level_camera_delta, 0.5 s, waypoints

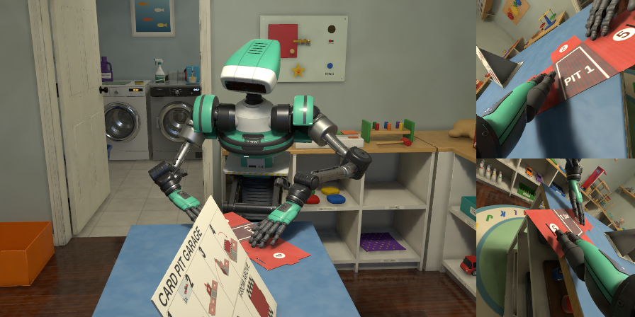R -152 630 1452, 9 99 -7, 85 -11 -51, 30, tips 55 104 74, 27 143 97, 7 155 100, -18 145 97, -39 121 88. L 114 630 1327, -7 99 -8, 74 11 66, 31, tips 55 -104 75, 26 -144 97, 3 -155 100, -18 -145 98, -39 -121 88. Camera 1366, 0 26 97, 100 0 0

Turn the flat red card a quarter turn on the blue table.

R455504473502492502486t500501500i500499501m497491510r500501500l500502497 L534505585504513499485t500500500i500500500m502511511r500499500l500498497
